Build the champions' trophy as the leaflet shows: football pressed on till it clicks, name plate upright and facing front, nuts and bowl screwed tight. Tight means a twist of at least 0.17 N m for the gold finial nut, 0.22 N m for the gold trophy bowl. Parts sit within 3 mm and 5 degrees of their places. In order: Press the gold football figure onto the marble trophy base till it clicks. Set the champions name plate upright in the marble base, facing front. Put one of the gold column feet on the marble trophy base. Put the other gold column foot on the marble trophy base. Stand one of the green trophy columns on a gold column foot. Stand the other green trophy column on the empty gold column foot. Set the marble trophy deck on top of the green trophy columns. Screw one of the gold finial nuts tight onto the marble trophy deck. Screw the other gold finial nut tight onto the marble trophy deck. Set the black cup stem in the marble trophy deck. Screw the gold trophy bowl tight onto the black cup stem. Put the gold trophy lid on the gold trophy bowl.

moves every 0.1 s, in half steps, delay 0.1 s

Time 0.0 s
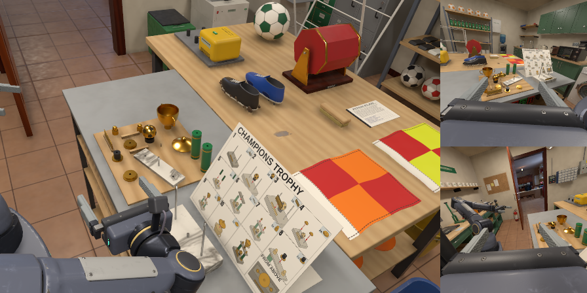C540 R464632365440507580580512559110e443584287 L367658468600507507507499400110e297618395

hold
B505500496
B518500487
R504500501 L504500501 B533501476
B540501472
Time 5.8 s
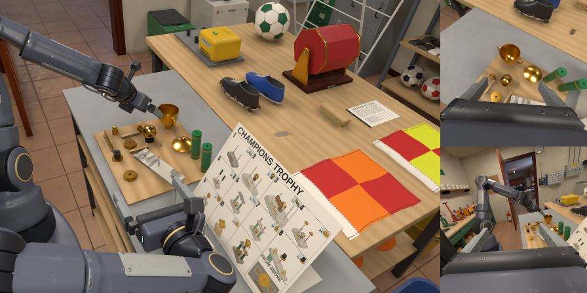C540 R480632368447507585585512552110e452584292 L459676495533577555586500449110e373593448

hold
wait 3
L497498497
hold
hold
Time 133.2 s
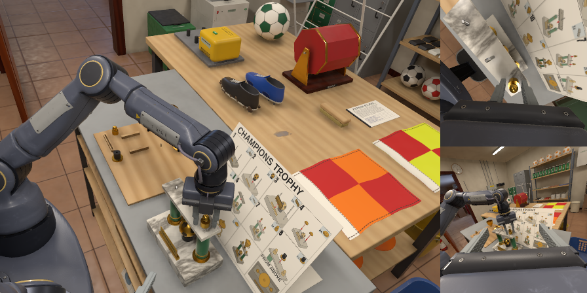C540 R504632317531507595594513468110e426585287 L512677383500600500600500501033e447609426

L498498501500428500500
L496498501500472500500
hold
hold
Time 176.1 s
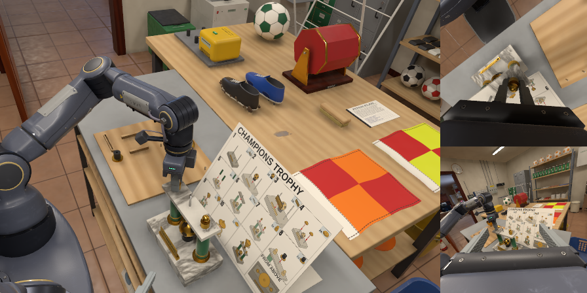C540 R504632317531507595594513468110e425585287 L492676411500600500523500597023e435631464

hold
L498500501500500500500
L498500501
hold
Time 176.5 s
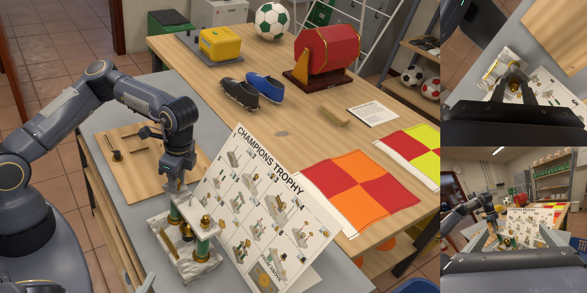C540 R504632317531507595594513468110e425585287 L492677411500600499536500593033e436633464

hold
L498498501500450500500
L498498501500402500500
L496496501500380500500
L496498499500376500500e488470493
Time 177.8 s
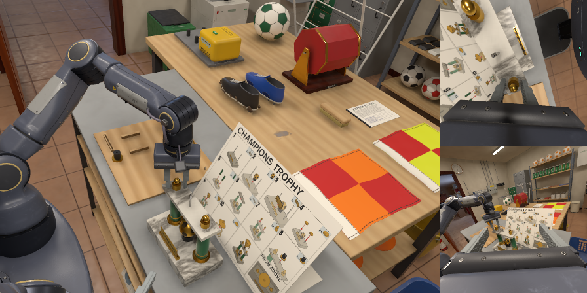C540 R504632317531507595594513468110e425585287 L492677412500600500402500483033e429616459

L498498499500376500500
L498498499499376498500
L496498501499378498500e489474480
L496498501500378500500
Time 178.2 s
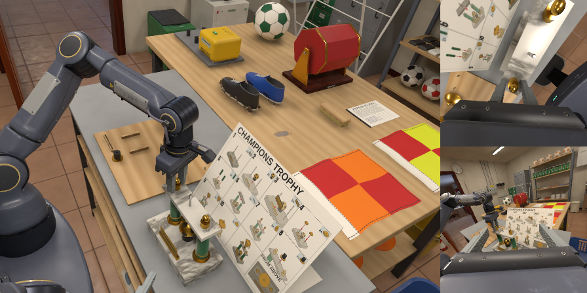C540 R504632317531507595594513468110e425585287 L492677411500600500452500412033e427609454

L498498499500378500500
L498498499500378500500
L498498501500376500500
L498498501500376500500
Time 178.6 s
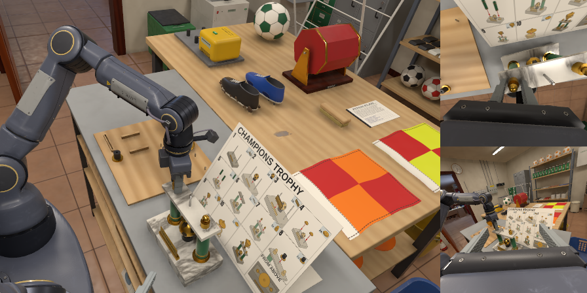C540 R504632317531507595594513468110e425585287 L492677411499600500537500407033e425603449

L498498501502376499500
L498498501502376499500
L496498499500378500500
L496498501500376500467
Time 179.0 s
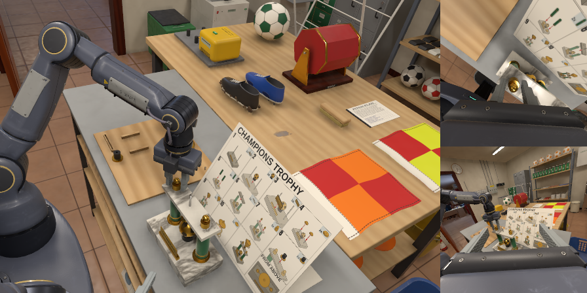C540 R504632317531507595594513468110e425585287 L492677411499600500596501471033e423598443

L498500501500378500500
L498500501500384500500e497488482
L498498501500426500500
L496498501500472500500
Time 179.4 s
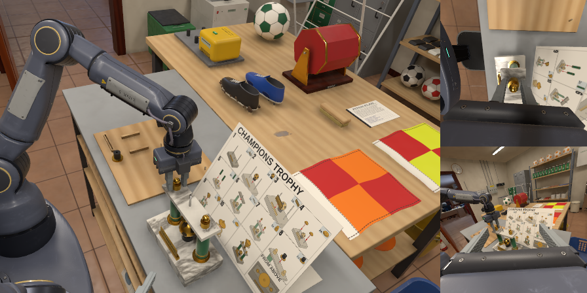C540 R504632317531507595594513468110e425585287 L492677411500600500584500554023e422595438

hold
hold
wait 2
L496498501500550500500
L496498501500598500500
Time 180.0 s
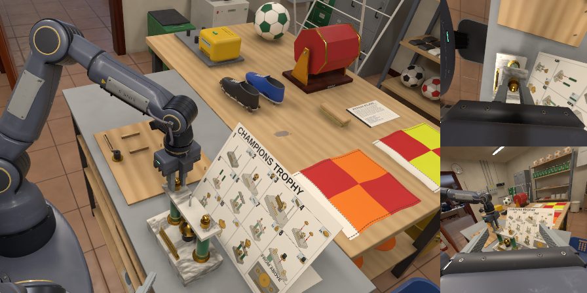C540 R504632317531507595594513468110e425585287 L492677411500600500577500564023e422594437

L496498501500622500500
L496498501500624500500
L496498501500624500500
L496498501500624500500
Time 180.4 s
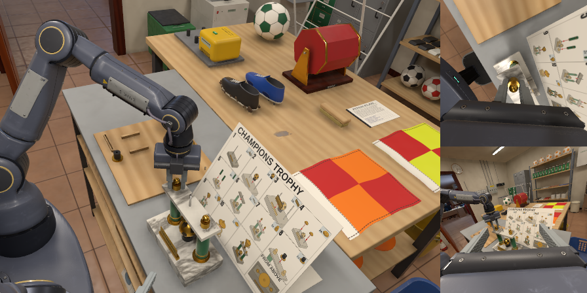C540 R504632317531507595594513468110e425585287 L492677411500600500600500492023e423598442

L496498501500622500500
L498498501500624500500
L498498501500624500500
L498498501500624500500
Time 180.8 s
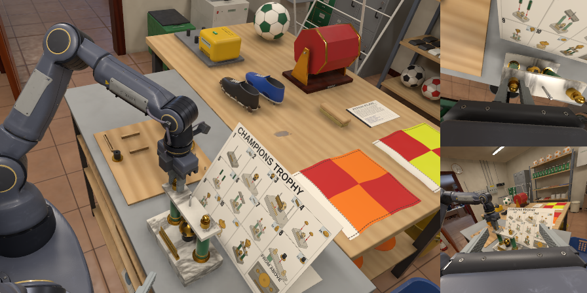C540 R504632317531507595594513468110e425585287 L492677411500600500557500418023e424602447

L498498501500624500500e512532530
L498500501500624500500
L498500501500622500500
L498500499500624500500
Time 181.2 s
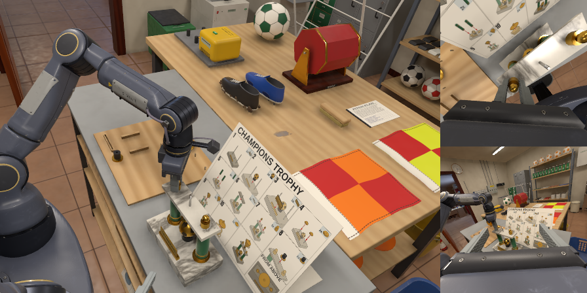C540 R504632317531507595594513468110e425585287 L492677411500600501472501404023e426608453

L498500499500624500500
L498500499500618500500
L498500499500590500500
L498500499500562500500
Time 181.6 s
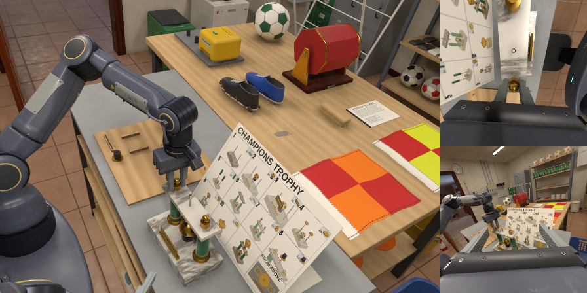C540 R504632317531507595594513468110e425585287 L492677412500600501408501460023e428614457

L498500499500544500500
L498500499500540500500
L498500499500542500500e508518508
L498500499500546500500
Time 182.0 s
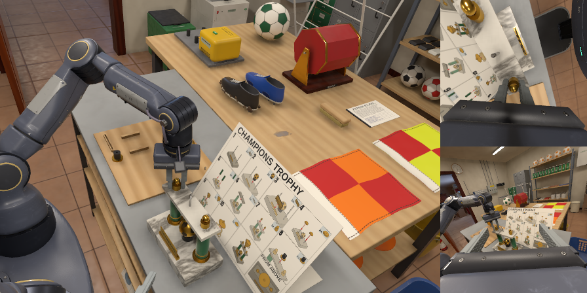C540 R504632317531507595594513468110e425585287 L492677412501600501400501497023e429616459

L498500499500574500500
L498500499500604500500
L498500499500618500500
L498500499501624502500e516540514
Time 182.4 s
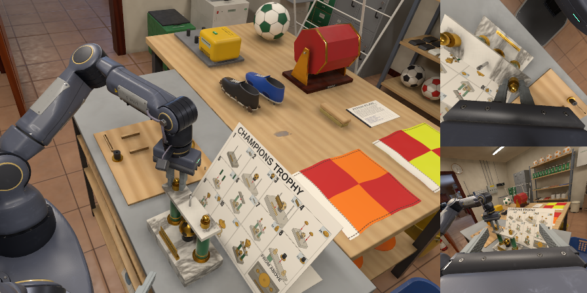C540 R504632317531507595594513468110e425585287 L492677412501600500412501547023e431621461

L496500499501624502500
L496500499498624501510
L496500499500622500500
L496500499500616500500
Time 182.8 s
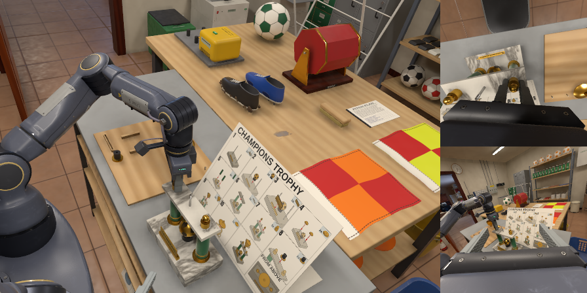C540 R504632317531507595594513468110e425585287 L492677411501600500481500598023e434628464

L496500499501576502500e513524503
hold
L498498501500504500500
L498498501
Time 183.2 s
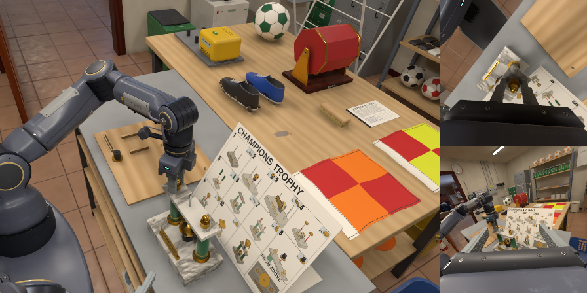C540 R504632317531507595594513468110e425585287 L492677411500600500536500593033e436633465

hold
hold
L498498499500450500500
L498498499500402500500
L498498501500380500500
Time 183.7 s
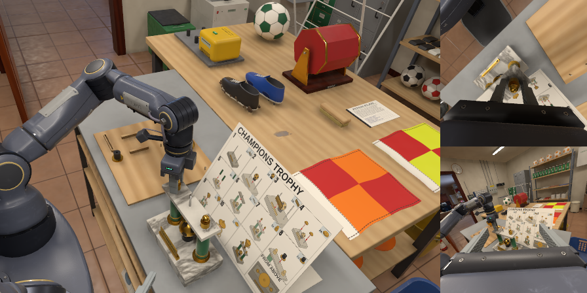C540 R504632317531507595594513468110e425585287 L492677411500600500513500599033e436632464

L498498501500378500500e488472493
L500498500500376500500
L498498501500376500500
L498498501499376498500
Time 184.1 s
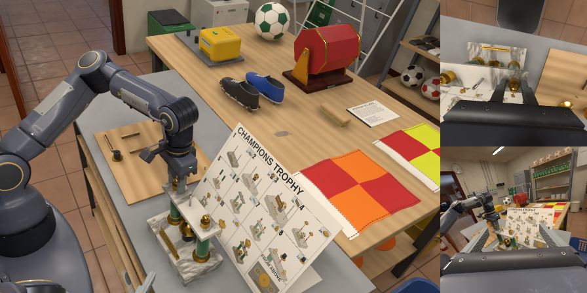C540 R504632317531507595594513468110e425585287 L492677411500600500432500574033e433625463

L498498499499376498500
L498498499500376500500e490470484
L498498501500376500500
L498500501500376500500
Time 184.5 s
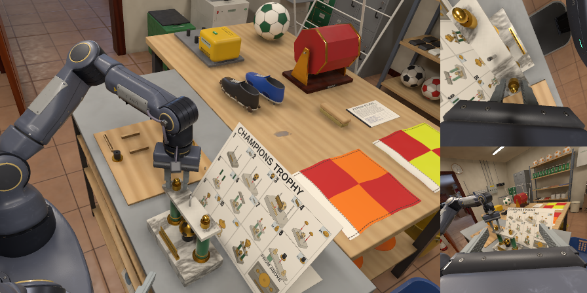C540 R504632317531507595594513468110e425585287 L492677411500600500400500493033e430618459

L498498501500378500500
L498498501500376500500
L498498501499376498500
L496498501500378500500e489474480
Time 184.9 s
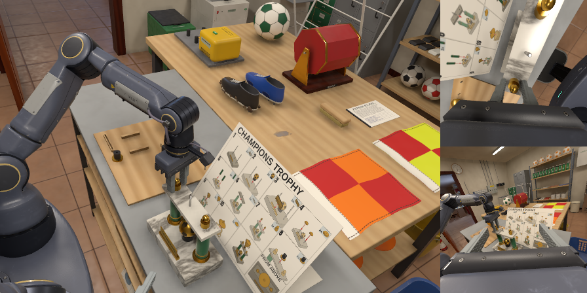C540 R504632317531507595594513468110e425585287 L492677411499600500442500419033e428611455

L496498501500376500500
L498498501502376499500
L496498499502378499500
L496498499500376500500
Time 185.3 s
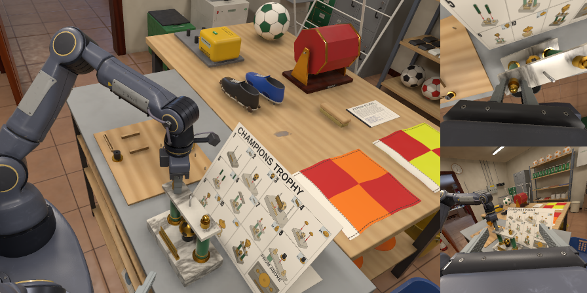C540 R504632317531507595594513468110e425585287 L492677412499600501528501404033e426605450

L496498501500378500500
L498498501500378500500
L498498501500376500500
L498498499500378500500e494482479
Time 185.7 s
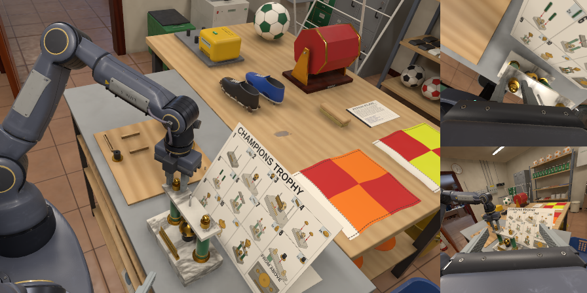C540 R504632317531507595594513468110e425585287 L492677411499600500592501460033e424600444

L498498499502376499467
L498498501502378499500
L498500501500384500500
L498500501500428500500
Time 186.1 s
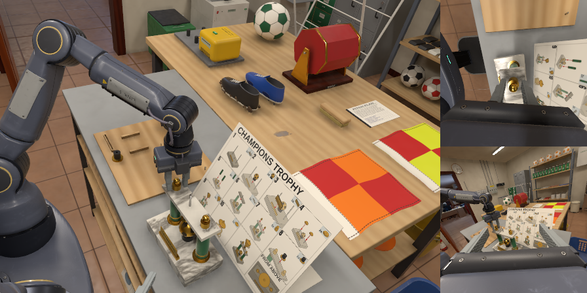C540 R504632317531507595594513468110e425585287 L492677411499600500589501546033e422596439

L496498501500472500500
hold
hold
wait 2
L496498501500544500500
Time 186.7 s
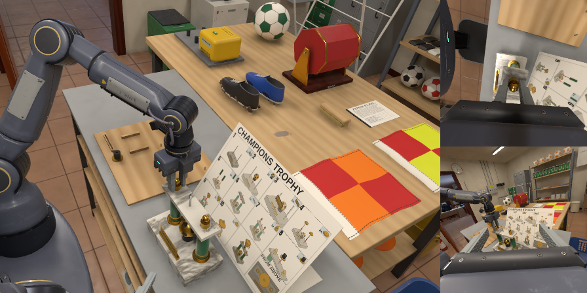C540 R504632317531507595594513468110e425585287 L492677411499600499577501564023e422595437

L496498501500590500500
L496498501500610500500
L498498501500610500500
L498498501500610500500
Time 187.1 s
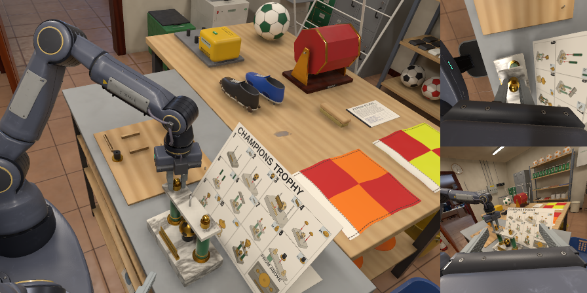C540 R504632317531507595594513468110e425585287 L492677411499600500598501518023e423596440

L499498502500612500500
L499498502500612500500e506524530
L499498502500612500500
L498498501498612501500
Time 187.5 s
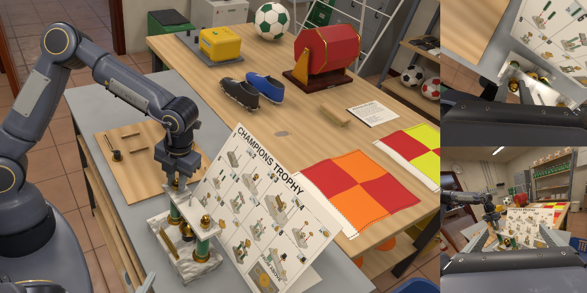C540 R504632317531507595594513468110e425585287 L492677411499600501581501441023e424601445

L498498501498614501500
L498498501499614498500
L498498501499612498500
L498500501500612500500
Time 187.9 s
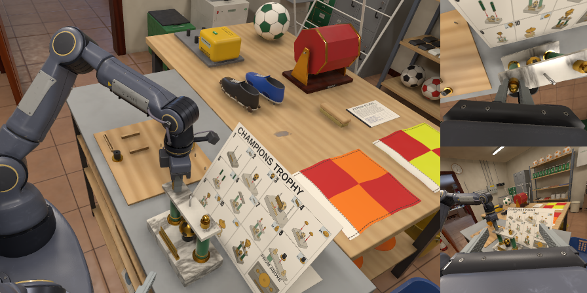C540 R504632317531507595594513468110e425585287 L492677411499600501513501401022e426605451

L498500501500610500500
L498500501500594500500
L498500501500578500500
L498500501500568500500e508522516
